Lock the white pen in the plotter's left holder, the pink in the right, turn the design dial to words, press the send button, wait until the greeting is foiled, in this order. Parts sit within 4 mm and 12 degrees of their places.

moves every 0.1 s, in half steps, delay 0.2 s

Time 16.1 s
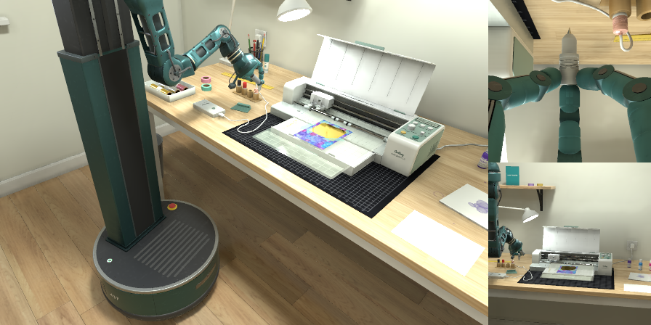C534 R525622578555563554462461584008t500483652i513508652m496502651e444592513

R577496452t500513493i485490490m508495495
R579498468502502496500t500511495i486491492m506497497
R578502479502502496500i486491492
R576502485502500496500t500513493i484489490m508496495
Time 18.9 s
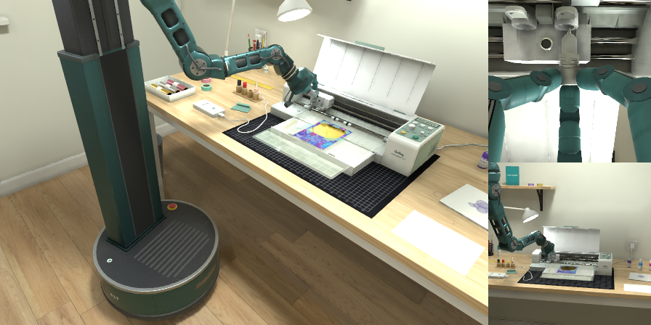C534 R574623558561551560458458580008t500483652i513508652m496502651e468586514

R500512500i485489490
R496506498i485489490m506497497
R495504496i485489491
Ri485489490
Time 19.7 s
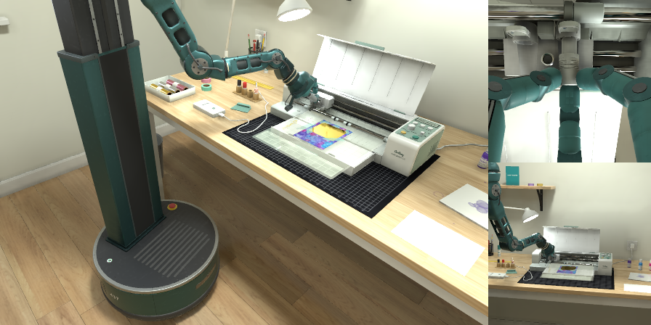C534 R574626557562551560458458580008t500483652i513508652m496503651e469585514

R500500504i485489490
R498502499i485489490
R495502496i485489490
R497502497i485489490
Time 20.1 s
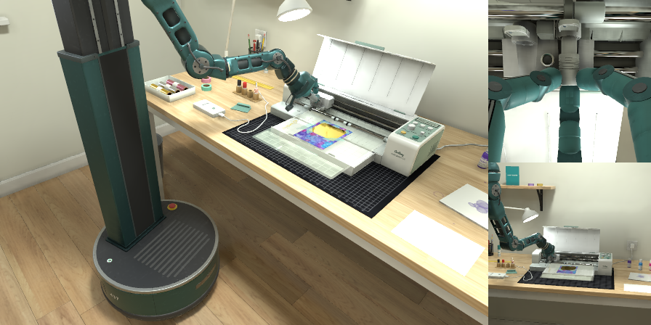C534 R574626558562552559458458580008t500483652i513508652m496503651e470585515

R498502499i485489490
Ri485489490
Ri485489490
Rt500515492i483487488m508495495
R500498500t500516491i481486486m510494493
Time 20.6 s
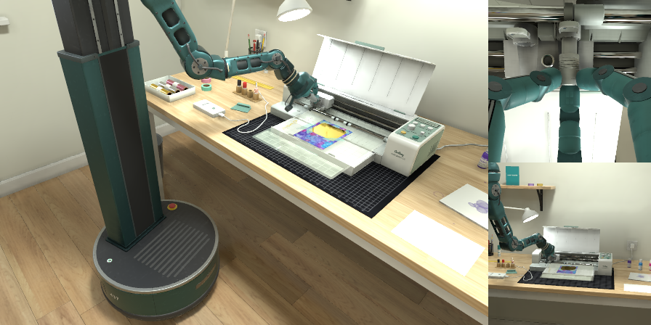C534 R574626557562551560458458580008t500483652i513508652m496503651e469585514

R500496500t500517491i480486486m511494493
R503496503t500515492i482487488m508496495
R502500505t500512494i486489491m506497497
R499502502i486489491
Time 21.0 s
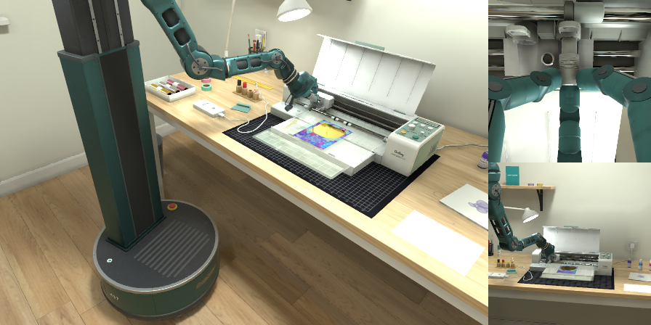C534 R574626557562552559458458580007t500484652i513508652m496502651e469585514

R497502497i485489490
R498502495t500514493i483488489m507496496
Rt500513493i485489490m506497496
R504500502i485489490
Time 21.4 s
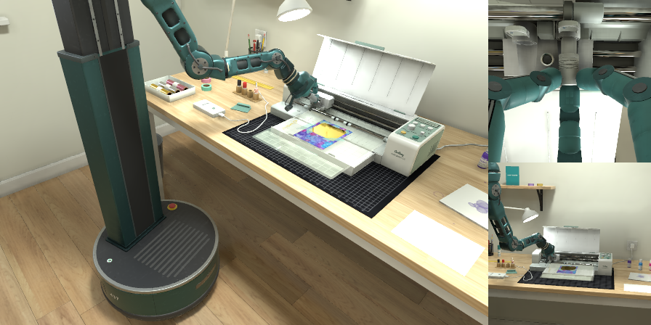C534 R574626557562552559458458580008t500484652i513508652m496502651e469585515

R507500505t500513494i485489490
R505500504i485489490
Ri485489490
R498502499i485489491
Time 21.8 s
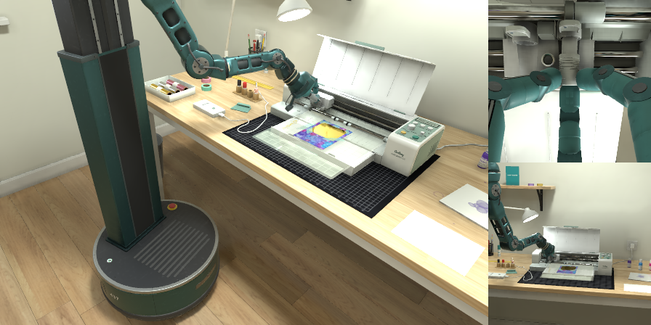C534 R574626558562552559458458580008t500484652i513508652m496503651e470585515

R494502498i485489491
R497502497i485489491
Ri485489490
R500502500i485489490
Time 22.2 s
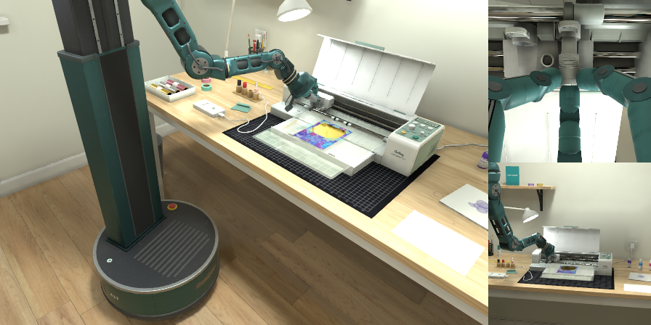C534 R574626558562552559458458580008t500483652i513508652m496503651e469585515

Ri485489490
Ri485489490
R500496500t500514493i483488489m508496496
R502492501t500516492i482487487m509495495
R504494502t500514493i483488489m508496496
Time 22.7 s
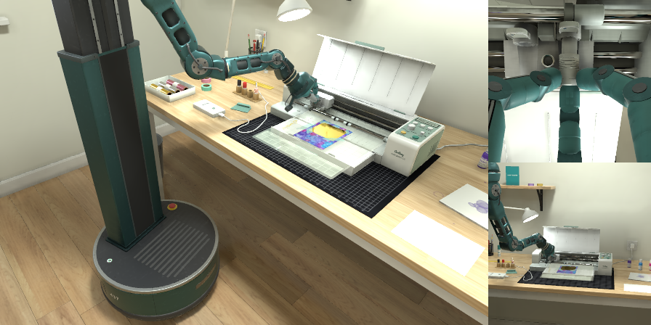C534 R574627557562551560458458580008t500483652i513508652m496503651e469585514

Rt500513493i485489490m506497496
R500502500i485489490
Ri485489490
R499504497i485489491
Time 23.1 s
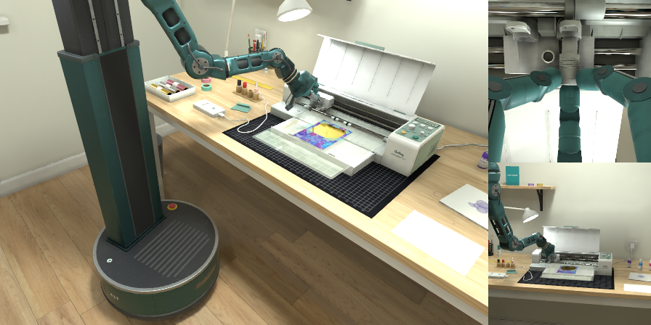C534 R574626558562552559458458580008t500483652i513508652m496502651e469585515

R497504497i485489490
Ri485489490
R498502499i485489490
Ri485489490
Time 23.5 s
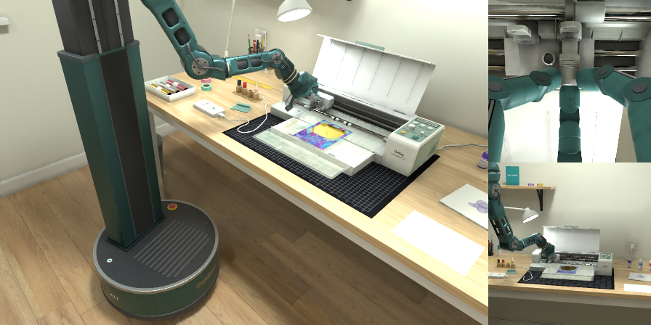C534 R574626557562552560458458580008t500483652i513508652m496503651e469585514

R500500500i485489490
Ri485489490
Rt500513494i485489490
R500500500i485489490
R502504501i485489490
R502510501i485489491
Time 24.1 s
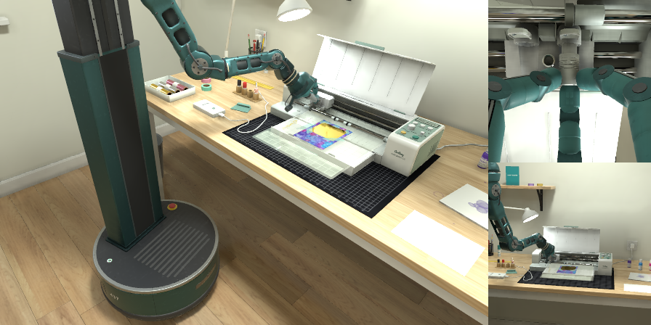C534 R574626557562552559458458580008t500483652i513508652m496503651e469585514

R503510503i485489490
R503508503i485489490
R501506503i485489491
R500504500t500510495i489492493m505497498
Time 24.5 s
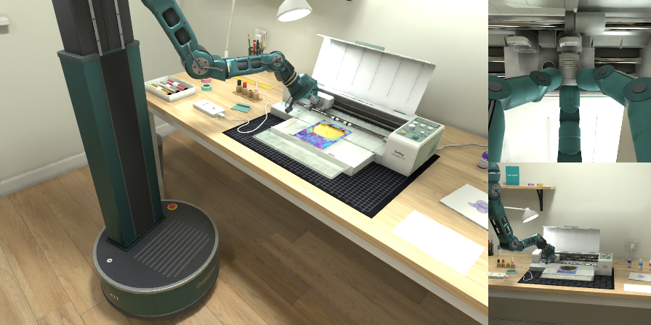C534 R574628558562552560458458580008t500483652i513508652m496503651e469585515

Rt500503498i496497498m502499499
R499502497t500499500i501500500m499500500
R497500497t500499500m499501500
R493500495t500498500i501501500m498501500
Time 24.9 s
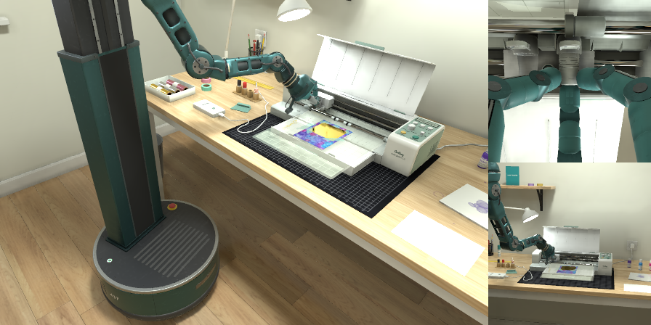C534 R574629558562552560458458580009t500482652i514508652m496503651e470585515

R492500492t500498500i502501500m497502500
R491498490t500497500i503502500m496502500
R483496484t500499500i502501500
R475496476t500503500i498499500m501500501
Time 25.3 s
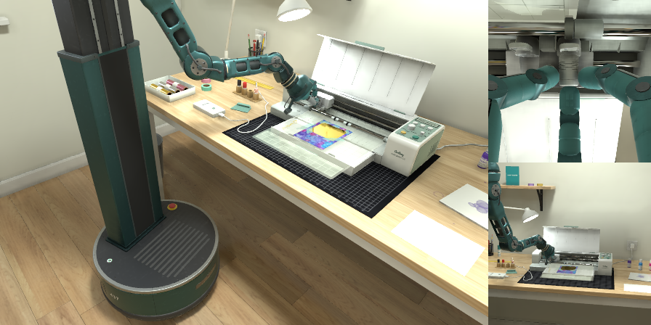C534 R573629556562552559458458580014t500480652i516509652m493504651e468586514

R471502472496500505500t500505500i496498500m502499501
R474504474491500511500m503498501
R481512479480500522500t500505500i496498500m504498500
R488520486471500531500t500504500i496498500
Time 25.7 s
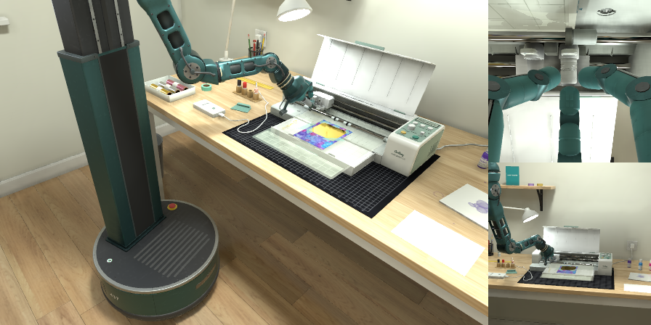C534 R568629551560554558459459581012t500483652i515509652m492504652e463588511

R494526493465500537500t500504500i496498500
R495528496464500539500t500505500i496498500
R498520499469500532500i496498500
R503514503477500523500t500505500i495497500
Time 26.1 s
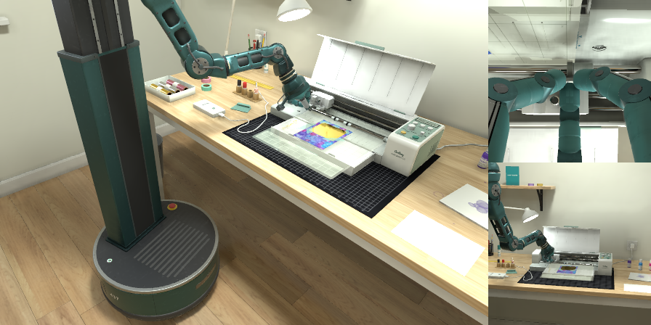C534 R565634548545578544467468589004t500487652i511506652m495503652e469585514

R509506508t500505500i495497500m501499500
R514502513497500503500t500506499i495497499
R515500515t500505498i494496497m506496497
R515498515t500505497i493496496m507496496
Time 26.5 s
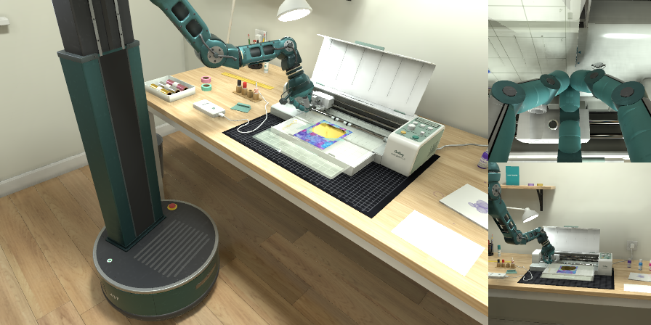C534 R566637549534588533471476593000t500491654i508505654m494504654e480578521

R512498512
Rt500506497
Rt500505497m505497497
Ri494497496
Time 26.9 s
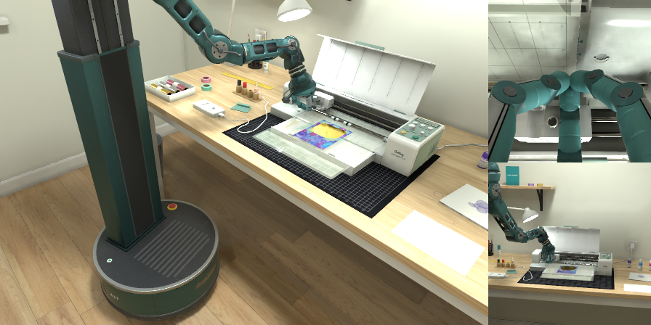C534 R568637551533589532472477593000t500491653i508504654m495503653e483575523

R501498503t500504497m504498497
R491494496503500497500t500500498i499499497m499500498
R476488485504500495500t500492500i506504499m491505500
R458482476507500494500t500487500i512507500m487508500
R447478477508500491500m488507501
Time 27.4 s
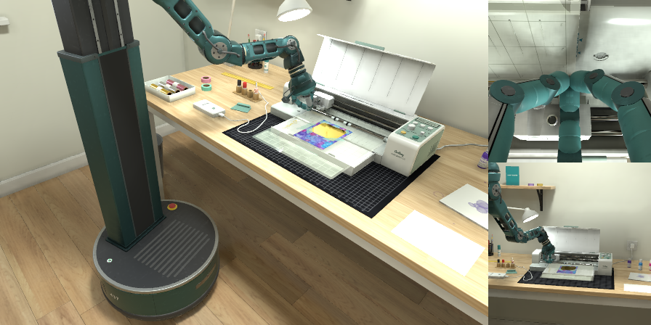C534 R567636551534588533471476593000t500491652i508504653m494503653e482576522

R438482497508500491500
R433486526508500492500
R424490557508500492500i501500500
R414494579508500492500
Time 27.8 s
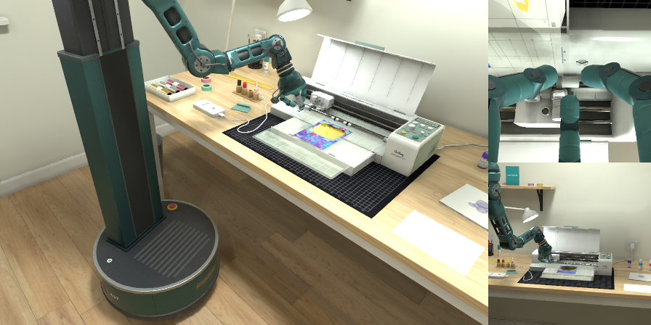C534 R557632547539584537470473592026t500478652i518511653m482510653e468585516

R409494587509498493500t500501501i499500500
R406492588509498493500t500501501m501500500
R413494587507500494500t500501500
R425496585506500496500
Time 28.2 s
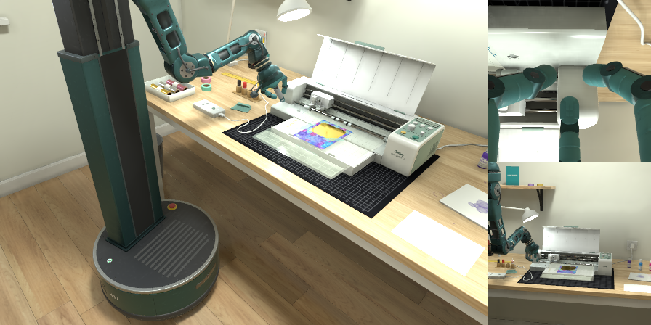C534 R539630563544579542468470590027t500478652i519511653m481511653e455590516

R443500582
R459504580499500502500
R473504580497500503500
R480506576496500505500
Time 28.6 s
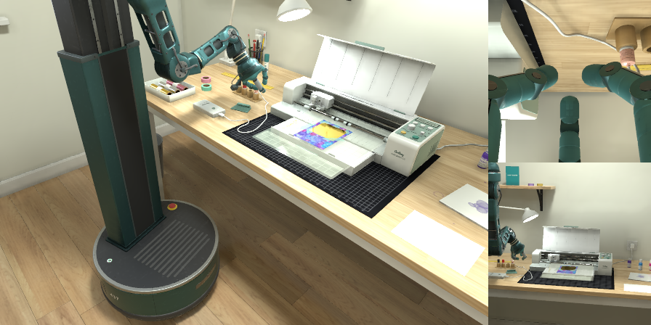C534 R523629581547576545467468589026t500479653i519511653m482511653e449590520

R487506562498500506500
R493502543498498504500
R498500521
R499500506499500502500
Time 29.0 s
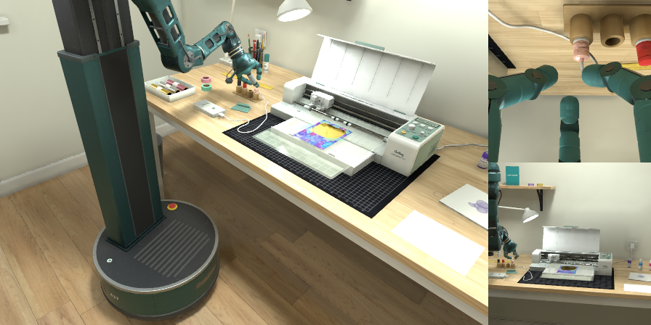C534 R518630596545578543469469590026t500479653i519511653m482511653e452586531

hold
hold
hold
hold
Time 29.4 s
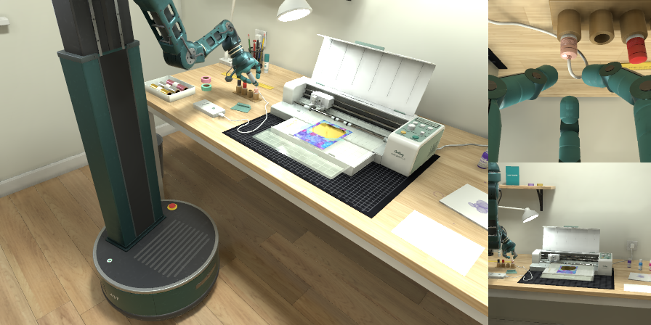C534 R518631599544579542469469590026t500479653i519511653m482511653e453585534

R503512503508500491500
R508522506516500483500
R510530507519498480500
R509530508519498482500
R505530504512500488500
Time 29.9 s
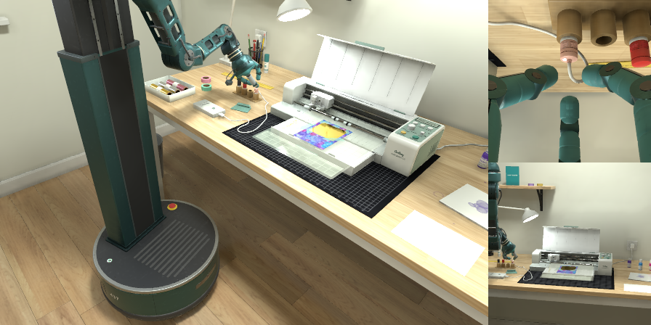C534 R519633600549574547467466588026t500479653i519511653m482511653e452586531

R502528501
R500516500
hold
hold
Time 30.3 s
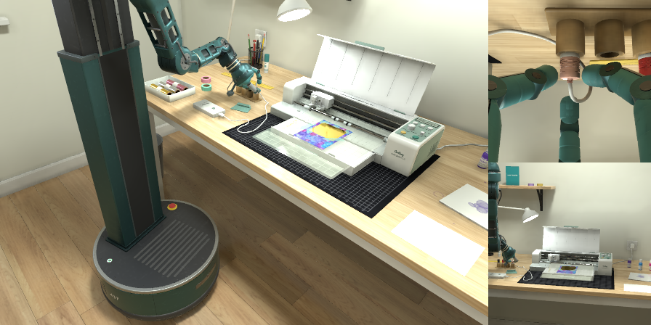C534 R520639601555565553463462585026t500479653i519511653m482511653e450588528

R500500500t500505500i495497500m505497500
hold
Rt500505500i495497500m505497500
Rt500500499i499499499m506497499
Rt500500499m506497499
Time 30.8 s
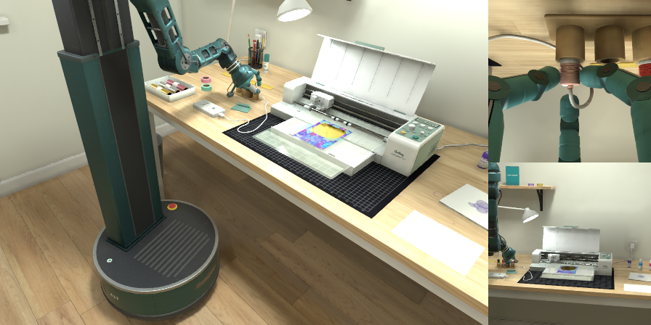C534 R520640601555565553463462585019t500482653i516509653m484509653e450588529

Rm506497499
Rm505497500
Rm505497500
Rm506497499
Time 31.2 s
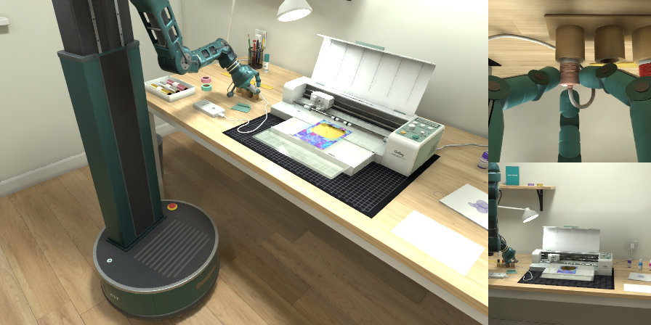C534 R520640601555565553463462585016t500482652i516509653m489506653e450588529

Rm507496499
Rt500503499i496497498m506497497
Rt500509496i488493494m513493491
Rt500515493i481489489m519489485
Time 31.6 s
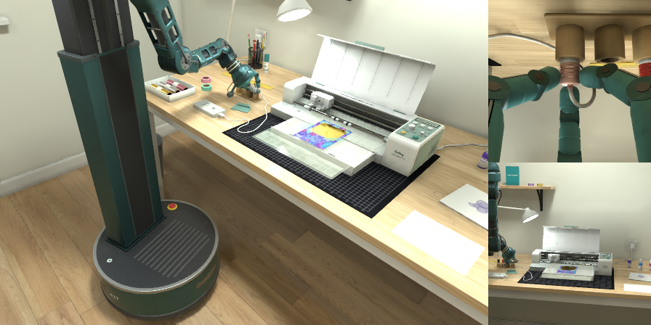C534 R520639601555565553463462585014t500482652i516509653m492504654e450588529

Rt500515492i480489488m520489485
R498492499t500514493i481489489
R500474500m518490487
R502462501
